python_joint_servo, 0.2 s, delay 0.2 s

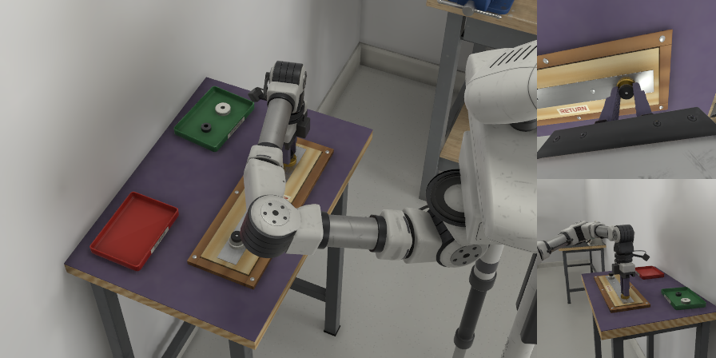R joints -17 104 81 114 74 92 101, 568 -292 44, 1 0 -100, -32 -95 0, 23. Torso joints 523. Base. Camera 492 1043 1496, 6 -65 -75, -100 -6 -3
arm.servo_j([-0.299, 1.809, 1.420, 1.986, 1.299, 1.608, 1.761])
arm.gripper.move(0.023)
torso.move(0.523)
base.move(0.000, 0.000, 0.000)

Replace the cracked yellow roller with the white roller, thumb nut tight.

arm.servo_j([-0.314, 1.904, 1.478, 1.986, 1.232, 1.513, 0.860])
arm.gripper.move(0.012)
